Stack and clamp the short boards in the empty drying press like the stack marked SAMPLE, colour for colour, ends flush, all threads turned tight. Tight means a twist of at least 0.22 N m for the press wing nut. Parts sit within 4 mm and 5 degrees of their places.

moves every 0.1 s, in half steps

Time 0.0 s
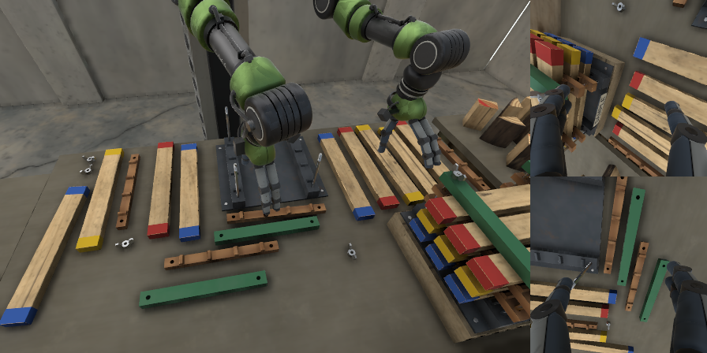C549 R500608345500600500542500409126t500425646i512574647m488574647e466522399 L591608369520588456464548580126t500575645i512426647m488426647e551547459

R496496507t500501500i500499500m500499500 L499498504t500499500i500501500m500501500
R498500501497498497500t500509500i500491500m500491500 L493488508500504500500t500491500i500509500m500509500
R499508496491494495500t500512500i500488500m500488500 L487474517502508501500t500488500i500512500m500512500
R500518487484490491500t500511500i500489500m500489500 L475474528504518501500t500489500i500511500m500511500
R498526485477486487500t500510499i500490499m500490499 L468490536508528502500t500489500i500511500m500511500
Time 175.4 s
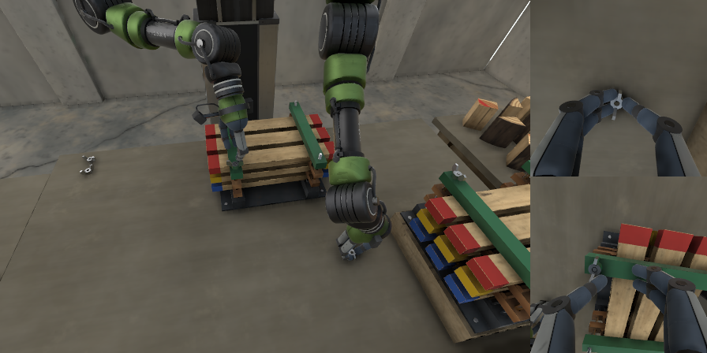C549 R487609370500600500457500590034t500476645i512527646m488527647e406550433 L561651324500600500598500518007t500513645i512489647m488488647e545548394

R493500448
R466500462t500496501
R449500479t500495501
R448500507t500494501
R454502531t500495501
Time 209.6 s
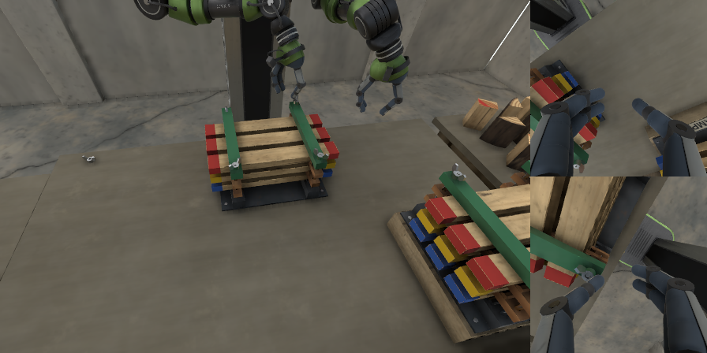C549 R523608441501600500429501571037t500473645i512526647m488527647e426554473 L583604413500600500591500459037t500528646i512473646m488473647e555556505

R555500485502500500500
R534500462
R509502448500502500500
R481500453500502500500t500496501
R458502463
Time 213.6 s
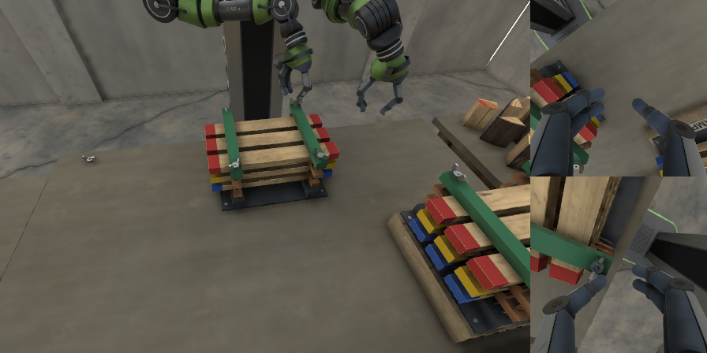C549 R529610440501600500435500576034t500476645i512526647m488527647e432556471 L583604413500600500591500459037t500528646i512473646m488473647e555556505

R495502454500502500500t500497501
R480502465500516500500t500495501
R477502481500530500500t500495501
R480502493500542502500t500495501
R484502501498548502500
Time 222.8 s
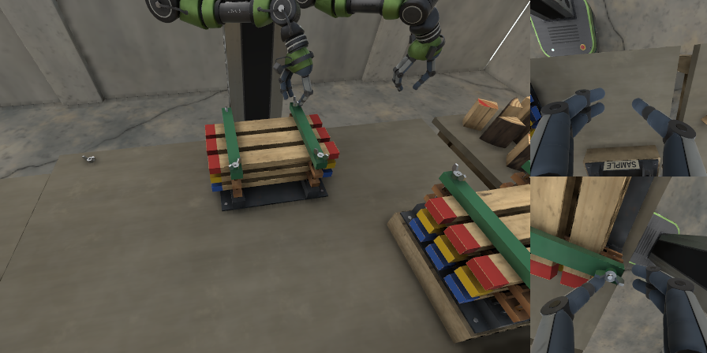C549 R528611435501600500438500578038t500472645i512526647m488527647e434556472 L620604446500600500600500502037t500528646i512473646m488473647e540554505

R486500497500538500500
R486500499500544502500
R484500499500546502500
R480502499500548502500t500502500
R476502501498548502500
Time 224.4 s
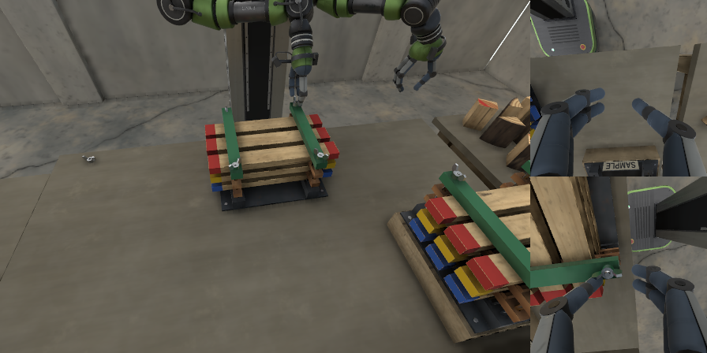C549 R531610436502600500485500599040t500470646i512526647m488527647e440557469 L620604445500600500600500502037t500528646i512473646m488473647e540554506

R506488502t500510497 L454492467
R506470504t500510497 L437492450
R490448499500514502500 L424492435500498500500
R465436488500524502500 L414494425
R441442475500534500500t500499501i500498499m500498499 L407494418500496500500
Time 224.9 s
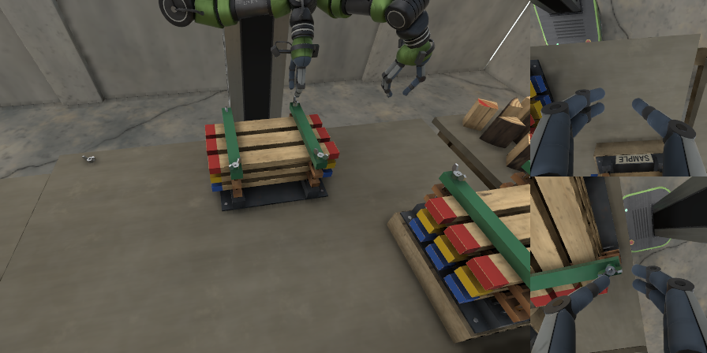C549 R528602435500600500495500600030t500479643i512526647m488527647e444557469 L606603433500600500600500503037t500528646i512473646m488473647e545554508

R422460465500542500500t500500501i500495499m500495499 L403494414
R410478461498548500500t500497502i500498500m500498500 L399492412
R404492460498550502500t500502500i500497499m500496499 L397490412500498502500
R402498462500550502500t500499501i500499500m500499500 L397490412500496502500
R402502464500548502500t500498501 L397490414
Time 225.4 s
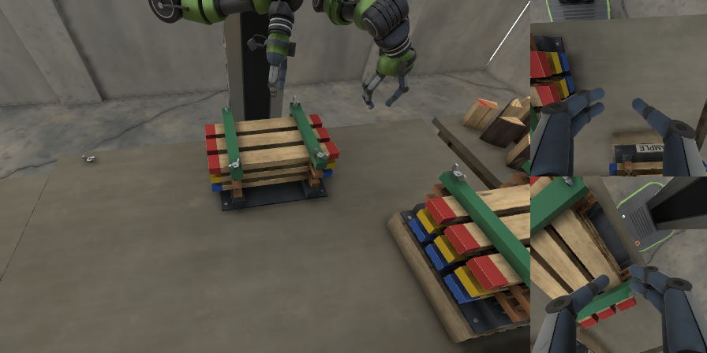C549 R510599427500600500528500596027t500478645i512523646m488523646e436556472 L586601415501600500600499505037t500528646i512473646m488473647e556556501

R402502464500548500500i500500501 L399492414
R404504466498548500500 L399492414500498502500
R404504468500550502500 L399492414500496502500
R404504470500550502500 L399490414
R404502470500550502500 L399490414
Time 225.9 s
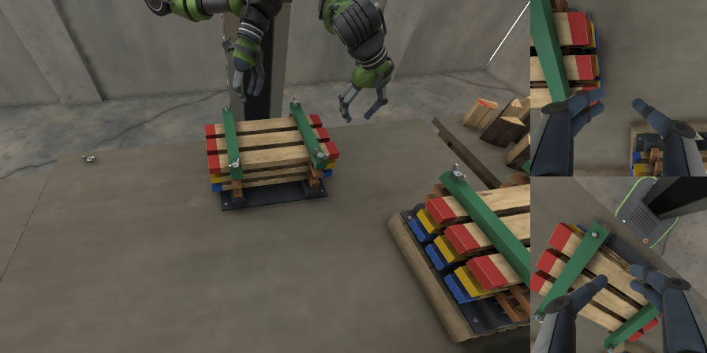C549 R490600419500600501560499580030t500476646i512523647m488523646e429554480 L565600397500600501600500508037t500528646i512473646m488473647e557557482

R404502470498548502500 L399492414498498502500
R404502472498548502500 L403496416
R405502474498548502500 L409502422496498502500
R405504476500550500500 L418510431
R405506476500550500500 L429516442500498502500
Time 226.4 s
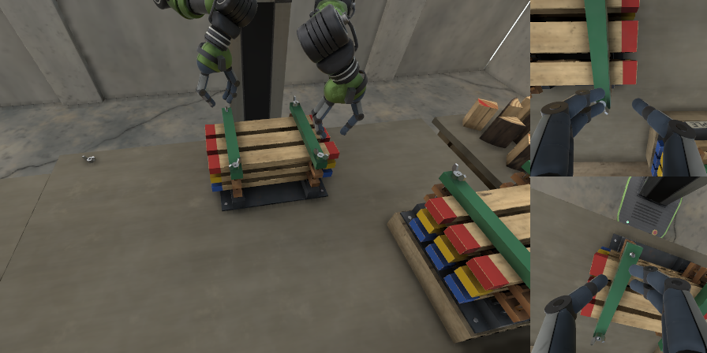C549 R470600413501600500584499555030t500476646i512523647m488523646e430553489 L546600380500600499600500509037t500528646i512473646m488473647e551554464

R405512476500548502500 L445520453
R407520478500548502500 L460518466502498500500
R407526480500548502500 L475514478500498500500
R407530480498550502500
R407530482498550502500 L494502498
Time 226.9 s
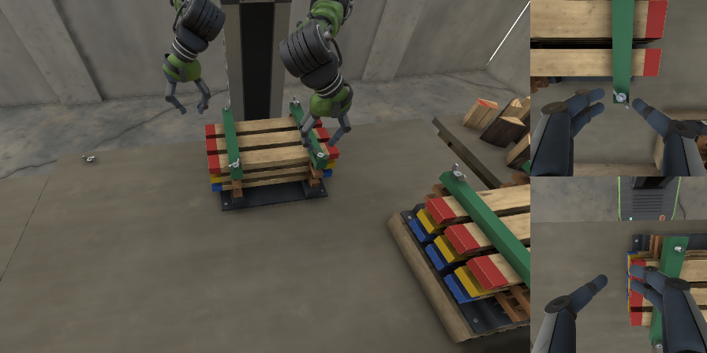C549 R451605408501600500597499523030t500476646i512523647m488523646e439553494 L539604374500600500599500510037t500528646i512473646m488473647e547550455

R407530482498550502500
R407530484500548502500
R407530484500548502500
R407532486500548502500
R407532486500548502500
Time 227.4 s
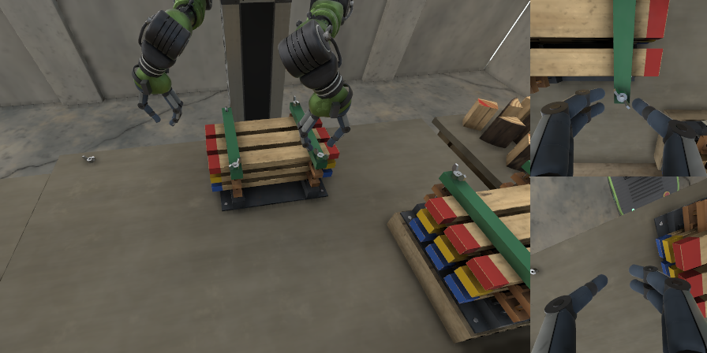C549 R431612405501600500599499488030t500476646i512523647m488523646e449555490 L538604374500600500599500510037t500528646i512473646m488473647e547550455

R409532488500550502500
R409530488500550502500
R408530490500550502500
R408530492500548502500
R408530494500548502500
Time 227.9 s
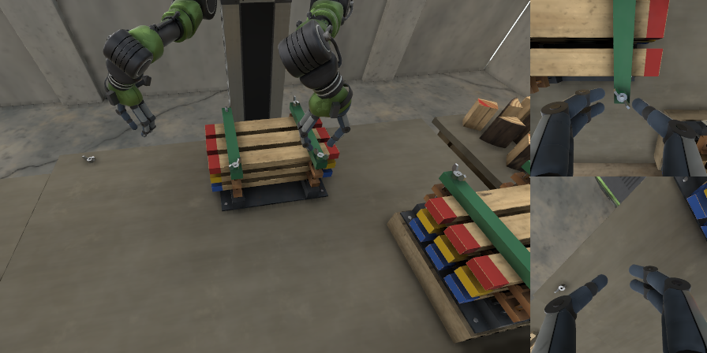C549 R412619402500600500589500454030t500476646i512523647m488523646e452557478 L538604374500600500599500510037t500528646i512473646m488473647e547550455

R408530496500548502500
R408530496500550502500
R408530496500550502500
R408530498500550502500
R408528498500548502500
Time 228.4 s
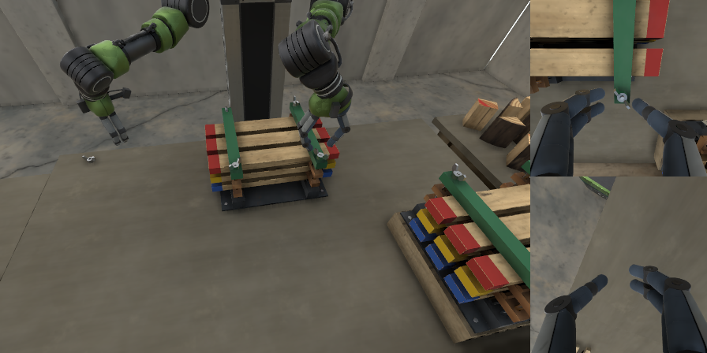C549 R393626401500600500567500426030t500476646i512523647m488523646e447557464 L538604374500600500599500510037t500528646i512473646m488473647e547550455

R408528500500548500500
R410528503500548500500
R410530505502548500500
R410530505502550502500
R412528505500548502500
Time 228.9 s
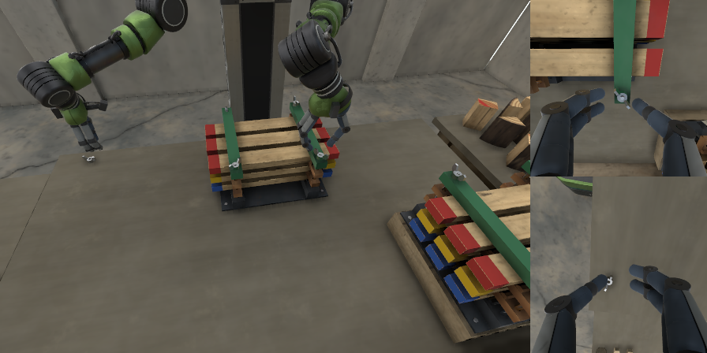C549 R373632401500600500538500407030t500476646i512523647m488523646e435555450 L538604374500600500599500510037t500528646i512473646m488473647e547550455

R413526507500546502500
R421524507500542502500
R433522508500538500500
R449522507500528500500
R468524504500518500500
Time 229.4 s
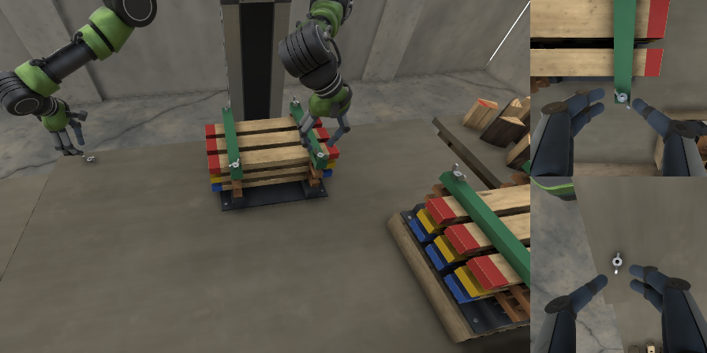C549 R359638402500600500512500401030t500476646i512523647m488523646e420548440 L538604374500600500599500510037t500528646i512473646m488473647e547550455

R484522503500510502500
R494514504
R500506504
R500500502500500500500
hold
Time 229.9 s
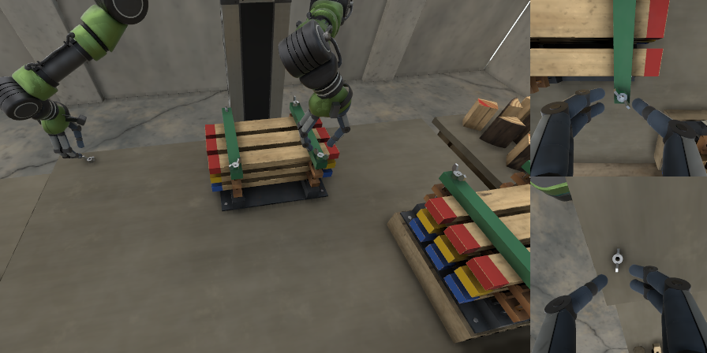C549 R357641402500600500509500400030t500476646i512523647m488523646e416546437 L538604374500600500599500510037t500528646i512473646m488473647e547550455

hold
hold
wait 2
R506498502 L502498500
R506496502
hold
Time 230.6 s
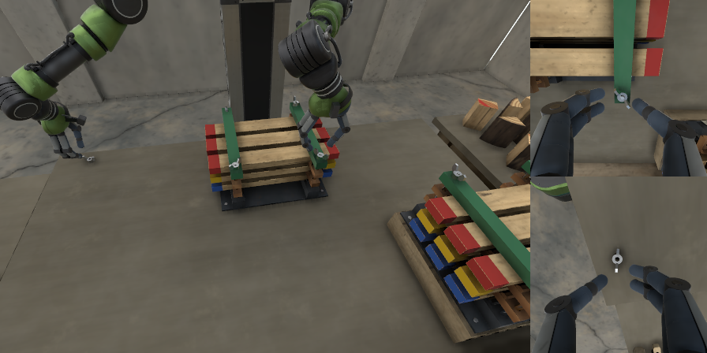C549 R357641402500600500509500400030t500476646i512523647m488523646e416546437 L538604374500600500599500510037t500528646i512473646m488473647e547550455

hold
R502498502
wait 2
R514508505 L502512500
R526520508 L502526498
R529536510 L502536498
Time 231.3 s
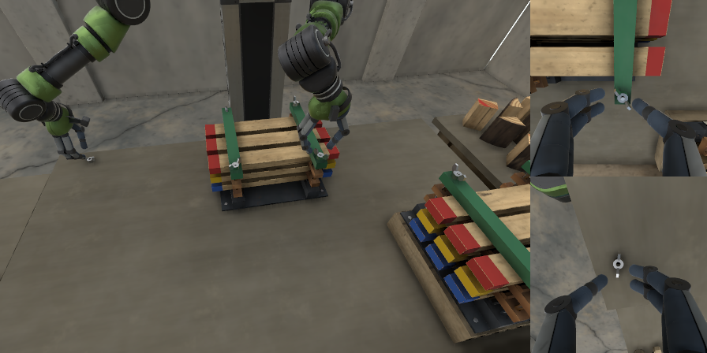C549 R360643403500600500509500400030t500476646i512523647m488523646e417546437 L538606373500600500599500510037t500528646i512473646m488473647e547550454

R522544507t500504500i500495500m500497501 L502536498
R514544505t500505500i500494500m500496501 L498526494
R506534502t500505500i500494500m500495500 L497514490500502500500
R504520502t500505500i500494500m500494500 L495506488500516500500
R502508502t500505500i500494500m500494500 L495500490500532500500
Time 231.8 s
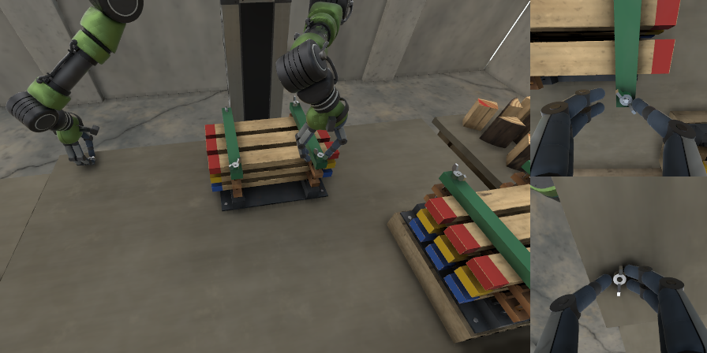C549 R362650403500600500509500400017t500482646i512515647m488517647e414544434 L538611371500600501600500506038t500528646i512473646m488473647e546549452

Rt500505500i500494500m500494500 L494500496500544500500
Rt500505500i500494500m500494500 L494498498498548500500
Rt500503500i500497500m500494500 L492498496498550502500
R500500500t500502499i500497499m500498499 L492498494498552502500
R500500500500502500500t500506497i500495497m500496497 L490498493498552502500t500497499
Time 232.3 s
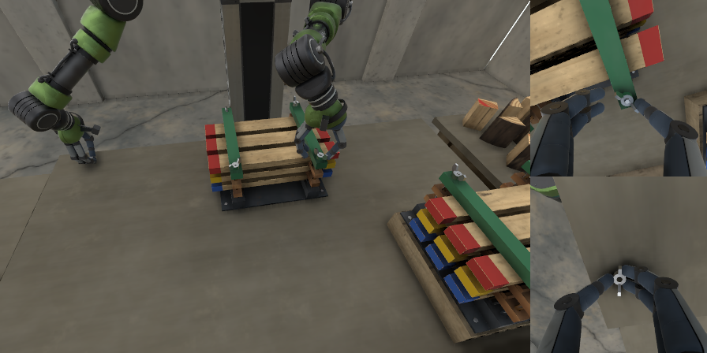C549 R362650404500600500509500400010t500485646i512512647m488512647e414543434 L537611372500600501596500473041t500531646i512473646m488473647e547551457

R498500498t500510496i500492497m500494497 L488498493498554502500t500496499
Rt500508497i500494498m500495498 L486498495496554502500t500495499
L484498495496554502500t500494499
L482498497498554502500t500493499
Ri500494497 L480496497498554502500t500492499
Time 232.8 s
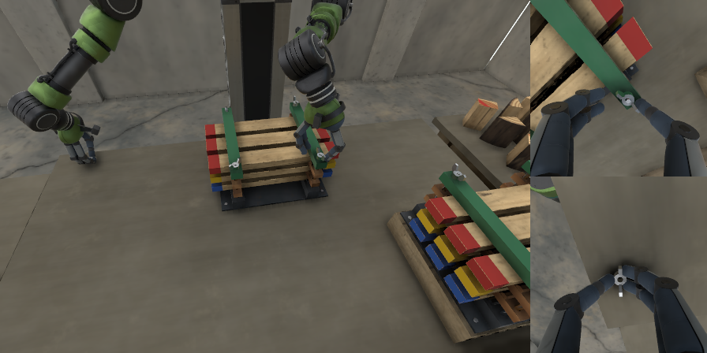C549 R362650403500600500508500400009t500486645i512511647m488513647e413543433 L537611374501600501582500442042t500532646i512473646m488473647e549553464

L480496499498552504500t500491499
L480498499498546504500t500490499
L480498499498532504500t500489499
Lt500488498
Lt500487498
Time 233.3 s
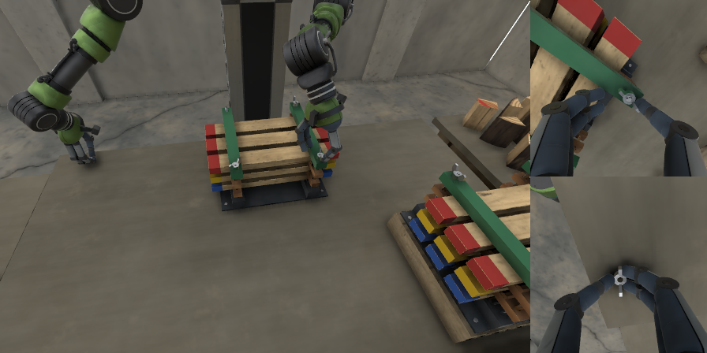C549 R362650403500600500508500400009t500486645i512511647m488513647e413543433 L537611374501600501567500426042t500532646i512473646m488473647e551555468

Lt500486498
Ri500493498m500494498 L480498495t500486497
Lt500485497
Rt500508497 Lt500485497
Ri500493497m500493497 Lt500484497
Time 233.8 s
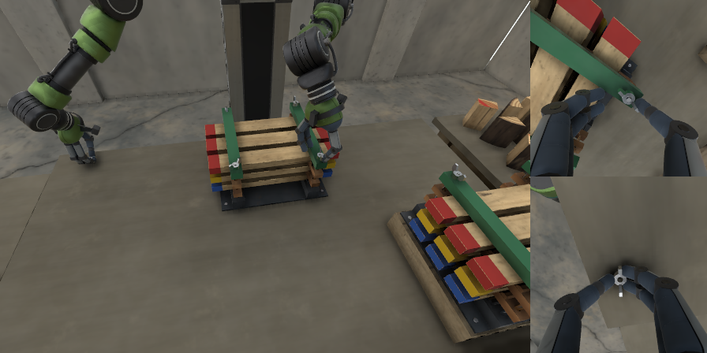C549 R362650403500600500508500400008t500486645i512511647m488513647e413543433 L537611374501600501567500426041t500531646i512473646m488473647e551555469

R494504502 Lt500484496
R492506502 Lt500483496
Ri500493497
Lt500483496
Lt500482495
hold
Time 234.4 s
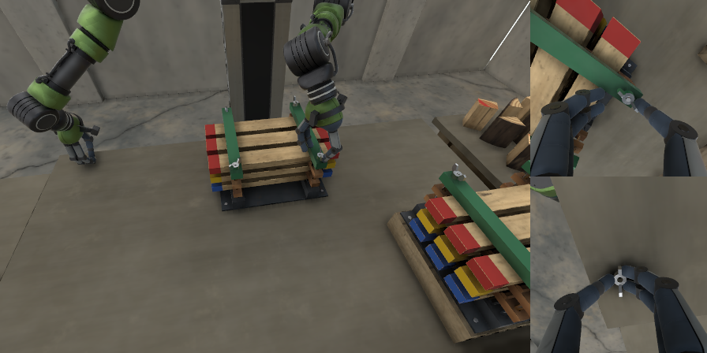C549 R362651403500600500508500400008t500486645i512511647m488512646e412542433 L537611374501600501567500426040t500530646i512473646m488473647e551555469

Lt500481495
hold
R498490500500498500500 L488498501t500481495
R500474500500496500500 L504498504
R514462497500488500500 L508484504t500481495
R532456494498476500500 L508464506
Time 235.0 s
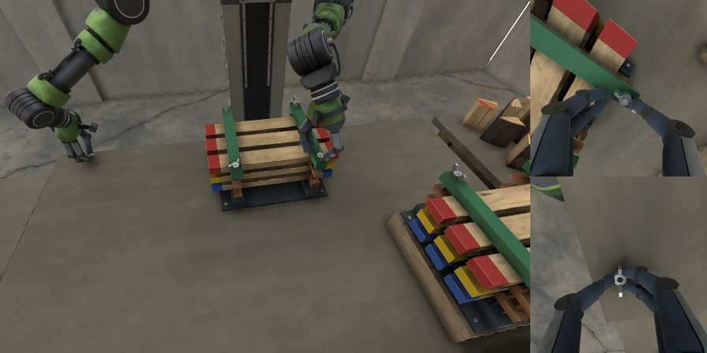C549 R362647403500600500512501401008t500486645i512511647m488512646e416546436 L538610374501600501566500425035t500525645i512473646m488473647e552555469

R555456491498464498500t500509496 L519446521
R571454492498456500500i500492497 L540434540
R579456493500452500500 L568454564t500498499
R583456493500450500500 L589482579t500512503
R584458495500450500500 L601514588t500515504
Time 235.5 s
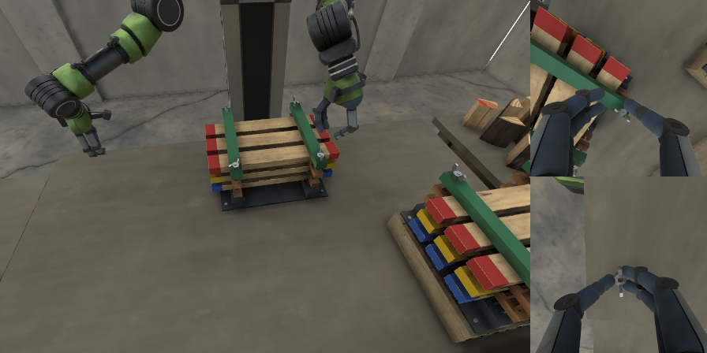C549 R377638401500600500542500409008t500487645i512511647m488512646e433554448 L549602384500600500565500424029t500519643i512473646m488473647e555557479

R586458497500450500500 L603536588t500512503
R586460499500450500500 L601550588
R586460501498450500500 L599558588
R586460505498450500500 L595562586
R588460507498450498500 L589566582
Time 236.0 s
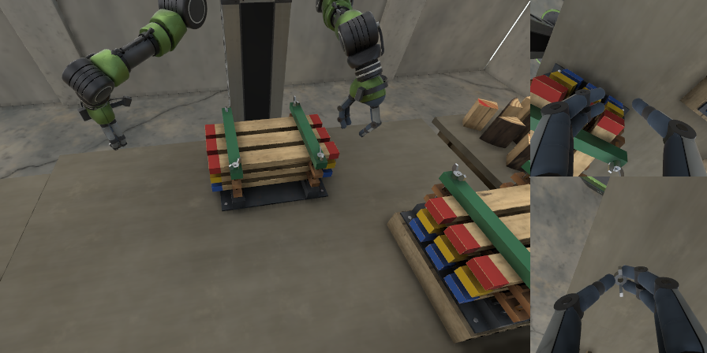C549 R395630400499600500571500430008t500487645i512511647m488512646e446557462 L570612401500600500565501424037t500528645i512473646m488473647e558557499

R590458509500450498500 L578564571
R591458512500450498500 L567558560
R593460514500450500500 L553546547
R593460516500450500500 L540534536
R595460520500450500500 L525520526
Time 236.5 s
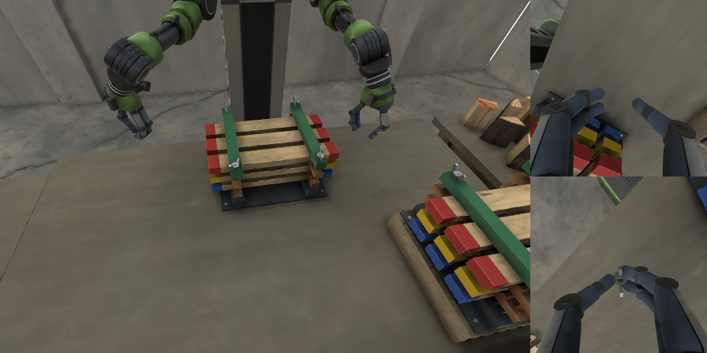C549 R414621402499600500592501460008t500487645i512511647m488512646e452557477 L582623412500600500565501424037t500528645i512473646m488473647e554555508

R597460522500450498500
R597460526498450498500 L506502506
R599460526498450498500 L502500502
R600460530500450498500
R602460530500450498500
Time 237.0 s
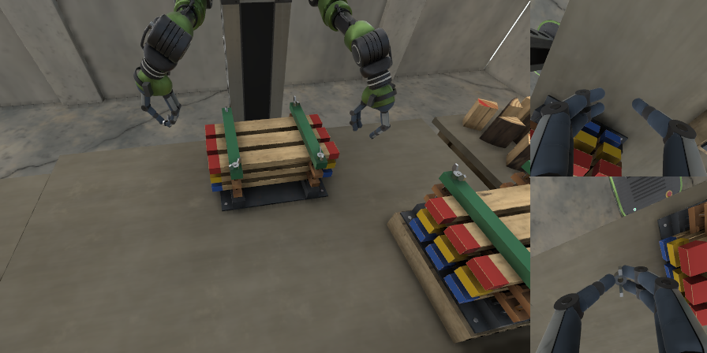C549 R434613407500600500600500495008t500487645i512511647m488512646e449554492 L583624413500600500565500424037t500528645i512473646m488473647e553555509

R602460534500450498500
R604460536500450498500
R604460538500450498500
R606460540500450498500
R606464542500452498500
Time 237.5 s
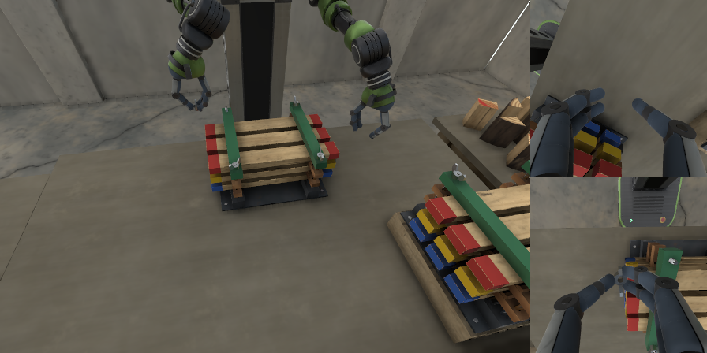C549 R456604415500600499595500530008t500487645i512511647m488512646e436551498 L583624413500600500565500424037t500528645i512473646m488473647e553555509

R604468542500454498500
R594478540502458498500
R582488537502462498500
R566498530502470498500
R549508523500478498500
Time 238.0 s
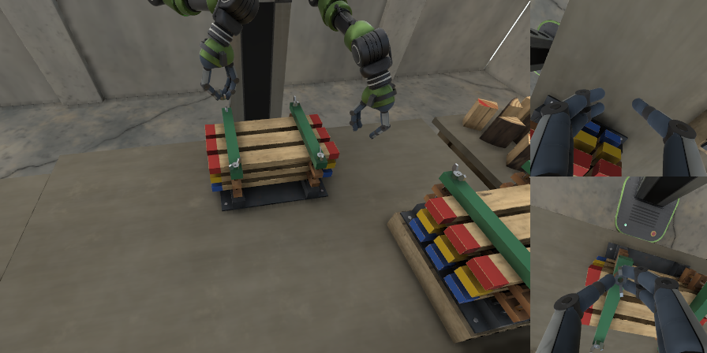C549 R474601422500600500583500555008t500487645i512511647m488512646e425551491 L583624413500600500566500424037t500528645i512473646m488473647e553555509

R531510514
R516508507500494498500
hold
hold
R502500502
hold
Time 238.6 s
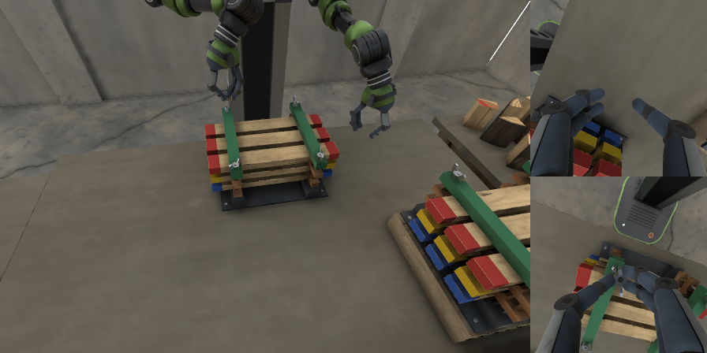C549 R477603423501600500581499559008t500487645i512511647m488512646e424551488 L583624413500600500566500424037t500528645i512473646m488473647e553555509

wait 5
R502498500 L498500500
hold
hold
R500498502
hold
hold
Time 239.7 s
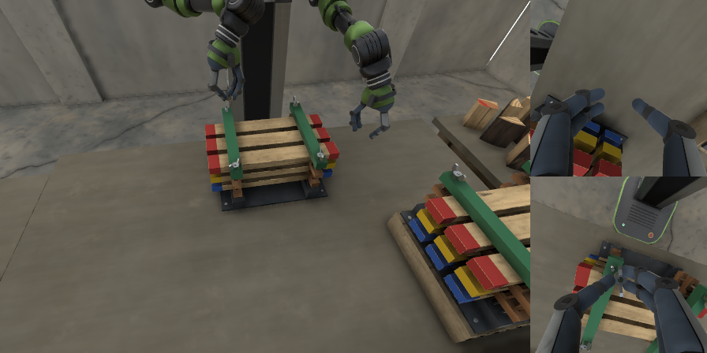C549 R477602423501600500581499559008t500487645i512511647m488512646e424551488 L583624413500600500566500424037t500528645i512473646m488473647e553555509

R494504498502500498500
R488510493504500496500
R485518491
R487522491504500496500
R490524493
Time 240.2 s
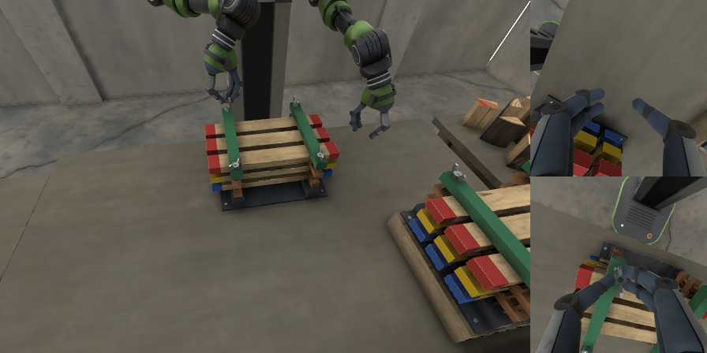C549 R475605422503600502581496559008t500487645i512511647m488512646e425551490 L583624413500600500566500424037t500528645i512473646m488473647e553555509

R496522498
R498518500
R500514502
R500510500
R500508500
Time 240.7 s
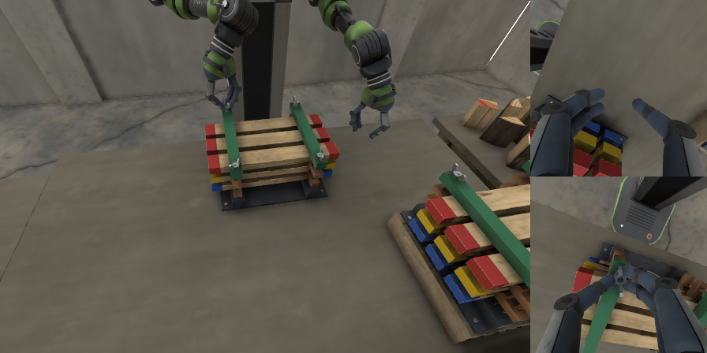C549 R475609422503600503581495558008t500487645i512511647m488512646e426551491 L583624413500600500566500424037t500528645i512473646m488473647e553555509

hold
hold
R500500502
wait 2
R500504502
R500508502t500508497i500491496m500492497
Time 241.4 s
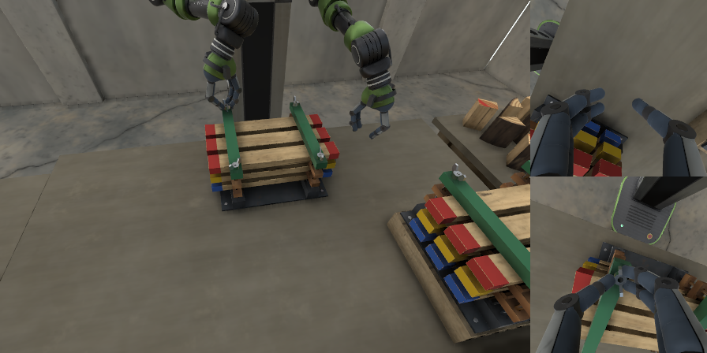C549 R475609421503600503581496559008t500487645i512511647m488512646e426551491 L583624413500600500566500424037t500528645i512473646m488473647e553555509

R500508502
Rt500506498i500493497m500494498
R500496502496500504500t500502499i500498499m500498499
R502486502494500508500t500499500i500501500m500501500
R510478509t500498500i500503500m500503500
